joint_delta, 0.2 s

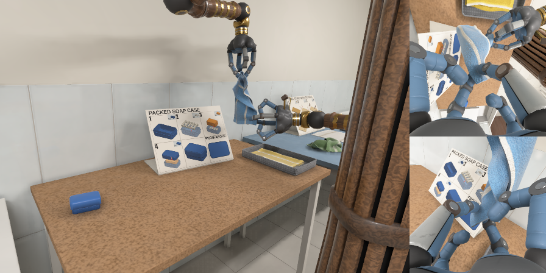R joints 0 4 -44 82 91 -34 27, 494 349 1054, 20 97 -10, 85 -23 -48, 2, tips 0 -9 178, 34 0 132, 0 12 179, -34 0 132. L joints 76 78 -91 114 87 -98 137, 541 413 1256, -14 -8 -99, 14 -99 6, 4, tips 0 12 180, 34 0 132, 1 -12 179, -34 0 132. Torso joints 630. Base. Camera -696 476 1292, 96 8 -27, 9 -99 4

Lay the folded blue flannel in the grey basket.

R554476458579300465663498t500502499i500500500m500493496r500500500 L528502497501488513395496t500495497i500500500m500506496r500500500 B500500500
